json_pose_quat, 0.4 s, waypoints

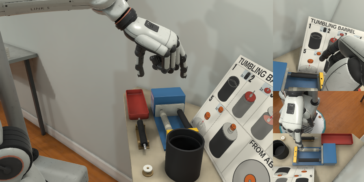R 414 313 231, 4 28 -96, 100 5 6, 78, tips 22 -1 176, 21 134 178, 9 62 105, -14 57 94, -30 56 85. Camera 535 -345 487, -27 86 -43, 96 29 -1
{"arm": {"position": [0.414, 0.313, 0.231], "rotation": [0.081, -0.679, -0.720, -0.117], "gripper": 0.078, "thumb": [0.022, -0.001, 0.176], "index": [0.021, 0.134, 0.178], "middle": [0.009, 0.062, 0.105], "ring": [-0.014, 0.057, 0.094], "little": [-0.030, 0.056, 0.085]}}

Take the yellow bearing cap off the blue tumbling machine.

{"arm": {"position": [0.451, 0.274, 0.186], "rotation": [-0.093, -0.604, -0.791, 0.028], "gripper": 0.077, "middle": [0.009, 0.062, 0.106]}}
